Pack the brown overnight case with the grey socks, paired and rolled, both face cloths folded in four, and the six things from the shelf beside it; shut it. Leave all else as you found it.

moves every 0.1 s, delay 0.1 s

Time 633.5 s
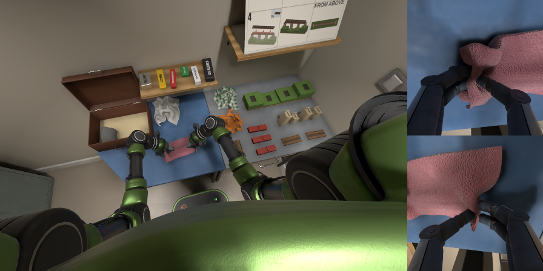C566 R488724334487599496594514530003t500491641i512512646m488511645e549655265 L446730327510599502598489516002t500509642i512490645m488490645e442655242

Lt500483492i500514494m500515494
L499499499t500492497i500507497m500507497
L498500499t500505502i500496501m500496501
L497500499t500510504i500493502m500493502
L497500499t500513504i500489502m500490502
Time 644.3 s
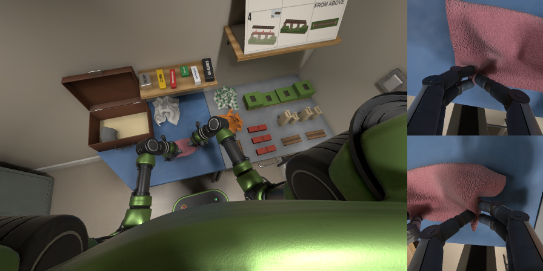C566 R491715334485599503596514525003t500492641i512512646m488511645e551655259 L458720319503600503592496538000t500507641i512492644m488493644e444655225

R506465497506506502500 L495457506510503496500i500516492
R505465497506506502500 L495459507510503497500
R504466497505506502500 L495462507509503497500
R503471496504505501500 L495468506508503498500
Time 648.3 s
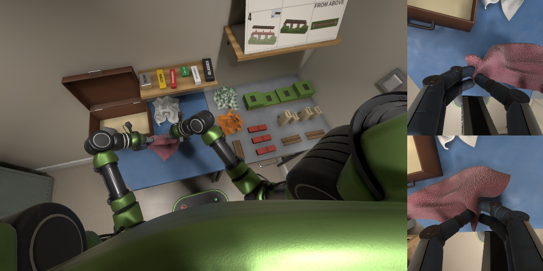C566 R470684331481597518597516516003t500491641i512512646m488511645e552655260 L433683321508597525594484530000t500507641i512492644m488493644e447655227

hold
hold
hold
hold
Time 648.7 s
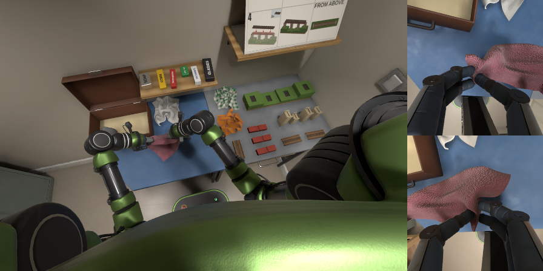C566 R470684331481597518597516516003t500491641i512512646m488511645e552655260 L433683321508597525594484530000t500507641i512492644m488493644e447655227

hold
hold
hold
R504505500 L503504500
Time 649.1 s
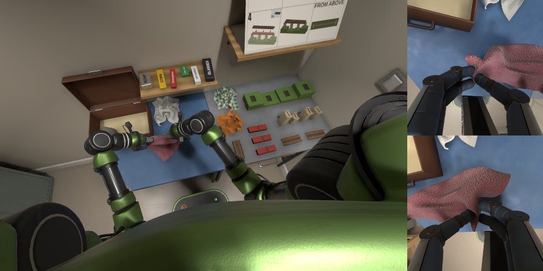C566 R470684331481597518597516516003t500491641i512512646m488511645e552655260 L433683321508597525594484530000t500507641i512492644m488493644e447655227

R507511500499499500500 L506509501
R511519501498499499500 L510516501498500500500
R513525502497499499500 L512521502
R516530502497499499500 L515525503497500500500
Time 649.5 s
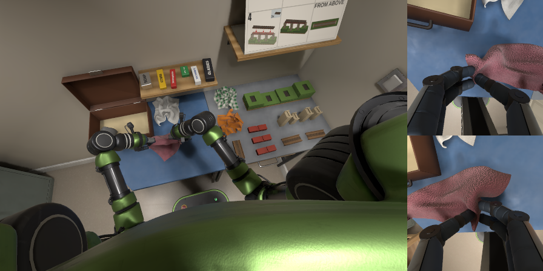C566 R472687331481597517597516517003t500491641i512512646m488511645e552655259 L434686322509597524594484530000t500507641i512492644m488493644e447655227

R518534502497499499500 L517527503497500500500
R519535502497499498500 L518528504497500500500
R520535502497498498500 L519527504497501501500
R520534502497498497500 L520526506497501501500
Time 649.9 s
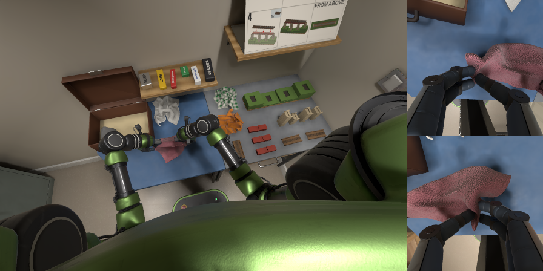C566 R477697332482597513597516518003t500491641i512512646m488511645e553655257 L439695323509598520594485531000t500507641i512492644m488493644e447655226

R521534501496498497500 L520526507496501502500
R521534501496498496500 L520526507496500502500
R522534500496498496500 L520525507496500501500
R521534500496498495500 L520524508497501501500
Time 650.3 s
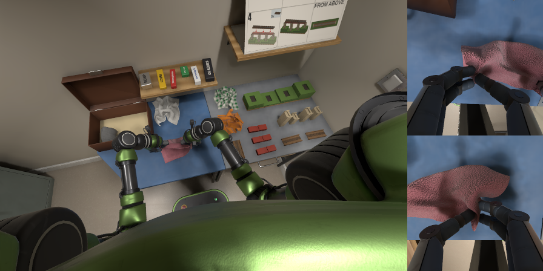C566 R483708333485598509597514519003t500491641i512512646m488511645e553655257 L446704326508598516595488530000t500507641i512492644m488493644e445655228

R521534499496497495500 L519524508496501502500t500481490
R520533499495497494500i500479490 L518523507496501502500
R518531499495496494500m500482491 L516521507496501502500
R515526499496497495500 L513518506
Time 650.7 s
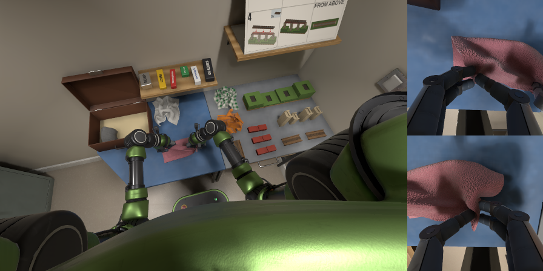C566 R490720333489599504597510521003t500491641i512512646m488510645e552655258 L452712328506599511595491529000t500507642i512493644m488493644e444655232

R512521498497497496500 L510514504498500501500m500516492
R509514498t500519490 Li500516492
R506507498499499498500
L500500500
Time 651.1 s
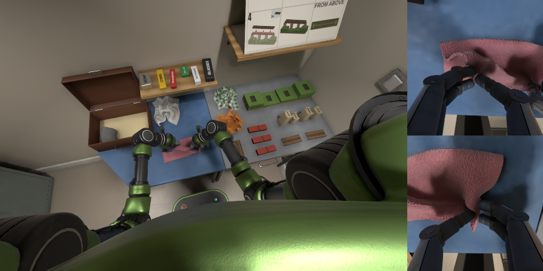C566 R493727332493600499597507524003t500491641i512512647m488510645e551655260 L456718330505600507595493529000t500508642i512493644m488493644e443655235

R503502498
Lt500480489
hold
R502503498500499498500 L500501496500500501500
R502504498500498497500 L502504490499499502500
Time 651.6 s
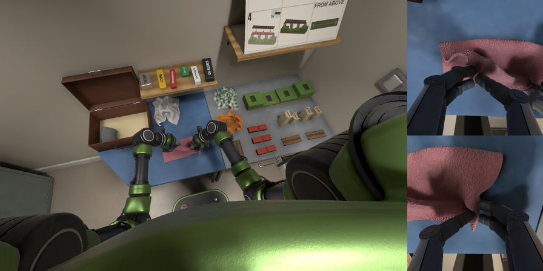C566 R494727332494600499597506524003t500491641i512512647m488510645e551655261 L456718330505600507595493529000t500508642i512493645m488493644e443655235

R502505498500498496500 L503508485497499502500
R502505498500497496500 L503510484497499502500
R502505498500497496500 L503513486497499502500
L503515488497499503500
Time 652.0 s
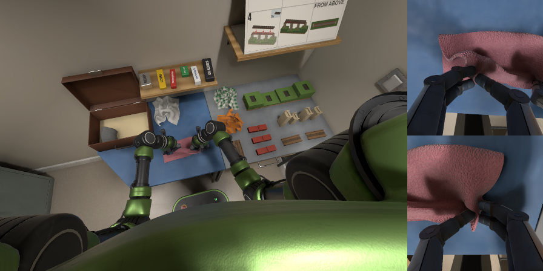C566 R494728332497600499597503526003t500491641i512512647m488510645e550655262 L457721326504600505595495530000t500508642i512493645m488493644e444655233

R501503499500498497500 L502517490497499503500
R501503499501498498500 L501519491497500503500
R501502499501498498500 L501517493498500503500
hold
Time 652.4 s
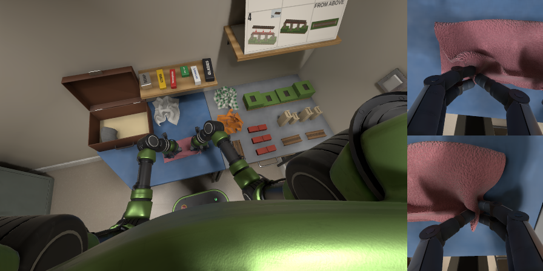C566 R494729332500600499596500528003t500492641i512512647m488510645e550655262 L457726323501600501595499531000t500508642i512493645m488493644e444655232

hold
hold
hold
R500497499500500500500 L499494500501500500500
R499492499501501501500 L499487501502501499500
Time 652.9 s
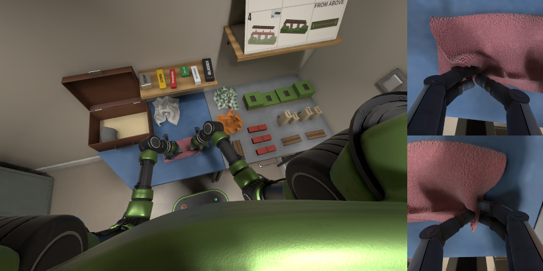C566 R494729332501600500596499529003t500492641i512512647m488510645e550655262 L458729322499600500595500531000t500508642i512493645m488493644e444655232

R497487499502502503500 L497478503503501498500
R495483500503503504500 L496472505504502497500
R493480501503503504500 L493468508505502497500
R491478502504503505500 L491466512506503497500
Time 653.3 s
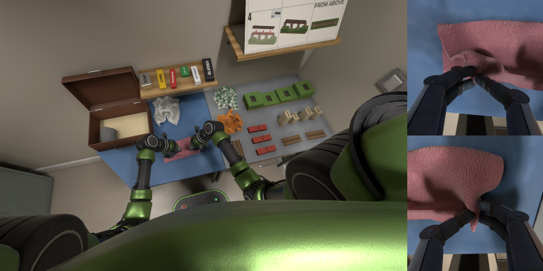C566 R493726332498600502596502527003t500492641i512512647m488510645e551655260 L457723323502600503595497530000t500507642i512493645m488493644e444655231

R488477504505505505500 L488467516506504498500
R486477506506507505500 L486468519507506499500
R484477508506508505500 L483471521507507500500
R482478509506509505500 L481474524507508500500
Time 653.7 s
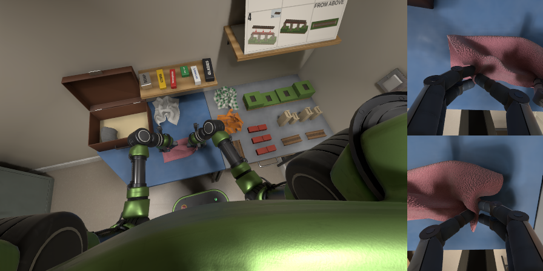C566 R489718334493599507597506522003t500492641i512512647m488510645e552655258 L453711329505599510597493525000t500507642i512493645m488493644e444655233

R482481511506510506500 L481481527507509500500
R483485512506510506500 L482490529506509500500
R485488513506511505500 L485498530506510501500
R487491513505510505500 L487504530505510501500
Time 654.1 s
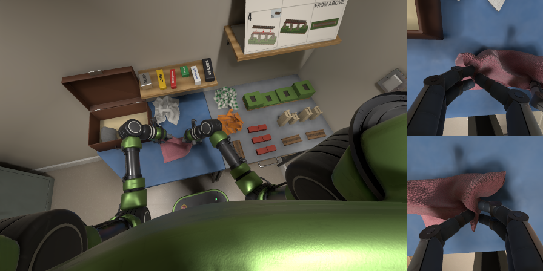C566 R483712338487598515599511511003t500492641i512512646m488510645e553655258 L447705338506598518599491514000t500507642i512493645m488493644e442655241

R490494511505509504500 L490507525505509501500
R493496509504507504500 L492507520504508501500
L496505512
hold
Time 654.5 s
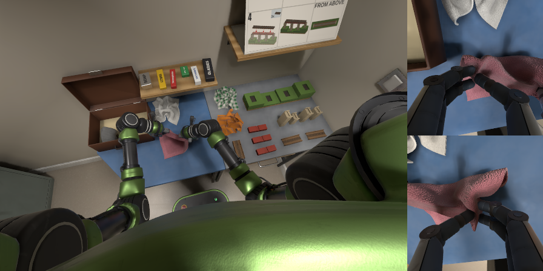C566 R479709342485596522599515501002t500492641i512512646m488510645e553655258 L443706347508597523600491503000t500507642i512492645m488493644e440654249

hold
R500499499
hold
hold
R503503499499499499500 L503501495499498500500
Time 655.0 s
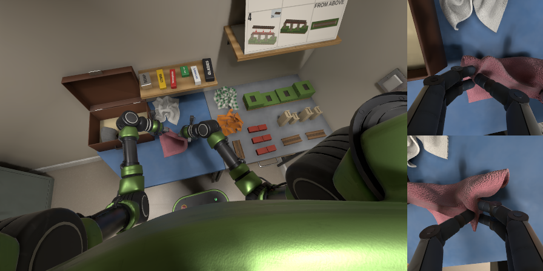C566 R478709343484596523599516500002t500492641i512512646m488510645e553655258 L442707349508597524600492501000t500507642i512492645m488493644e440653251

R505507498497496498500 L506503491497497499500
R509513497495493497500 L510506486495495499500
R512516497494491496500 L513508483494493499500
R515519497493490495500 L515512479492491500500
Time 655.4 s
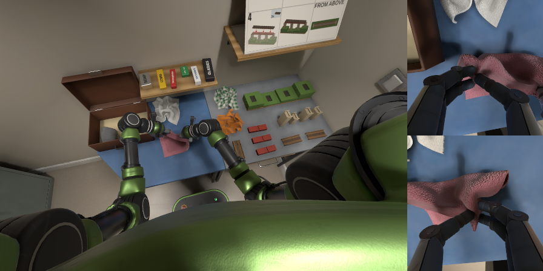C566 R480712342485597519599514505002t500492641i512512646m488510645e552655259 L444709346508598520599491505000t500507642i512492645m488493644e440654250

R516520498493490494500 L517515477491490500500
R516521498493490493500 L517517478491491500500
R516521498493490493500 L516519478491491501500
R514520499494491493500 L514521480492492502500
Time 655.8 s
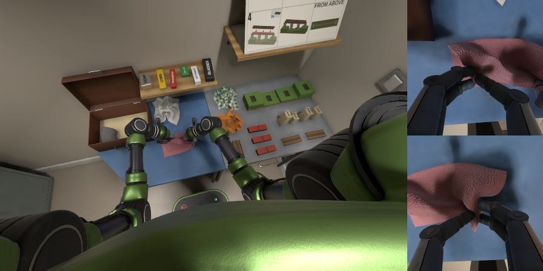C566 R485719341491599509598508516002t500492641i512512646m488510645e549655263 L450714339506599511598492517000t500507642i512493645m488493644e442654245

R513519498495492494500 L513523482493492502500
R511517498496493495500 L511524485495494502500
R510515497496493495500 L509524487496495503500
R507511498497495496500 L507521490497496503500
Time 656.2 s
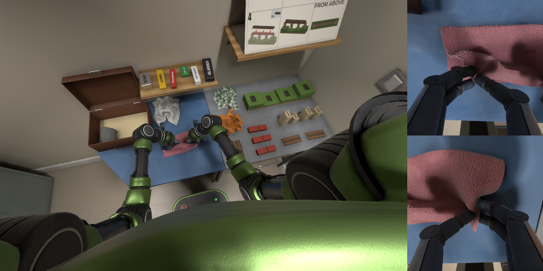C566 R490726341497600503597502525002t500492641i512512647m488510645e547655267 L454722333503600503597496526000t500507642i512493644m488493644e443655241

R505508499498496497500 L504517493
R503505499 L502510496499498501500
hold
hold
